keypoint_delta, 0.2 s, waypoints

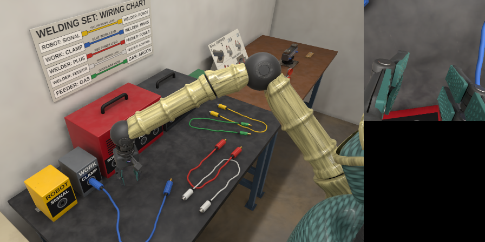R -207 816 739, -5 99 10, -91 -1 -42, 50. Base. Camera 932, 0 60 80, 100 0 0

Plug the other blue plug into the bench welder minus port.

R533499502512499491505501511 B500500500
